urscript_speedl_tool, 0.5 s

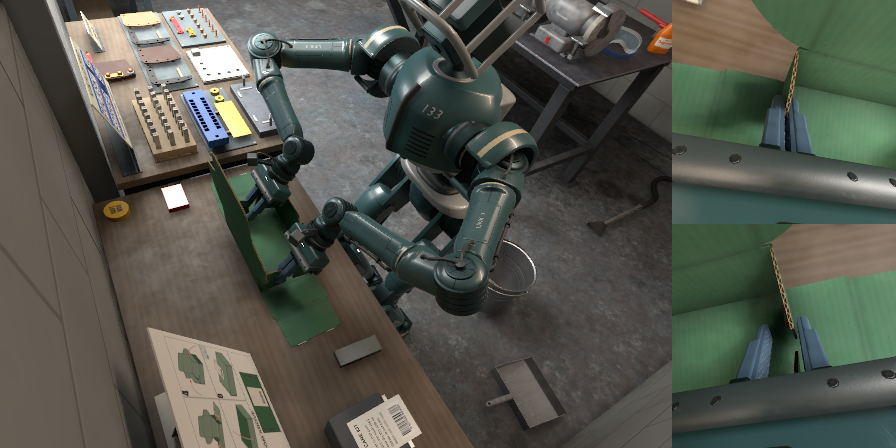R -118 836 715, -55 77 -32, -50 0 86, 29. L -23 824 516, -57 76 -32, -48 0 88, 2. Base. Camera 1647, 10 77 64, 99 -13 0

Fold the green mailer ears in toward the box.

speedl(in_tool([0.016, 0.001, 0.029, 0.00, -0.01, 0.00]), a=5) # right
rq_move(191) # right
speedl(in_tool([0.000, 0.000, 0.000, 0.00, 0.00, 0.00]), a=5) # left
rq_move(255) # left
set_base([0.000, 0.000, 0.000])
